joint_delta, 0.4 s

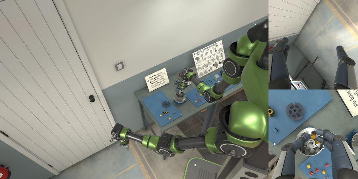R joints 47 13 77 31 -109 22, 470 -499 960, 40 -4 -92, 30 -94 17, 15, tips 0 -16 146, 12 15 146, -12 16 147. L joints 0 38 50 0 -99 0, 727 220 1018, 48 0 -88, -88 0 -48, 126, tips 0 75 145, 12 -74 147, -12 -74 147. Torso joints 833. Base. Camera 211 614 2184, 40 -58 -71, -89 -43 -15

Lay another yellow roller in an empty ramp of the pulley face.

R404405645554599862500t500501500i500500500m500500500 B500500500
